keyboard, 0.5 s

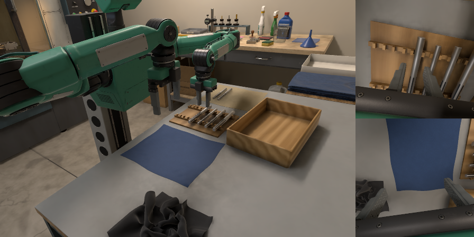R -51 298 657, 0 100 0, 48 0 88, 110. L 90 450 960, 0 100 -1, 80 0 -60, 33. Base. Camera 514, -3 48 88, 100 6 0

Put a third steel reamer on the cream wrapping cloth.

L> a14 f25 s25
